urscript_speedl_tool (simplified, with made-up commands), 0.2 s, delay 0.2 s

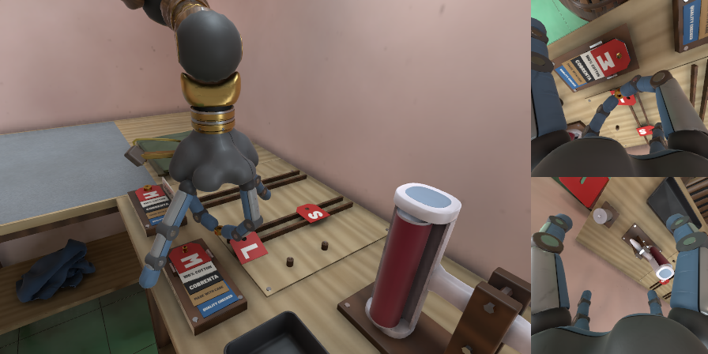R 311 48 141, 0 100 0, -48 0 87, 195, tips 0 -110 179, 109 0 179, 0 109 179, -109 0 179. L -66 311 405, 1 100 0, -83 1 56, 13, tips 0 16 162, 138 0 164, 0 -17 162, -135 0 166. Camera 365, 1 45 89, 100 -3 0

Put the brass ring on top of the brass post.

right: speedl(in_tool([0.000, 0.000, 0.000, 0.00, 0.00, 0.00]), a=5)
right: rq_move(0)
right: set_thumb([0.000, 0.000, 0.000])
right: set_index([0.000, 0.000, 0.000])
right: set_middle([0.000, 0.000, 0.000])
right: set_ring([0.000, 0.000, 0.000])
left: speedl(in_tool([0.059, 0.056, 0.020, 0.00, 0.00, 0.00]), a=5)
left: rq_move(241)
left: set_thumb([0.000, 0.000, 0.000])
left: set_index([0.000, 0.000, 0.000])
left: set_middle([0.000, 0.000, 0.000])
left: set_ring([0.000, 0.000, 0.000])
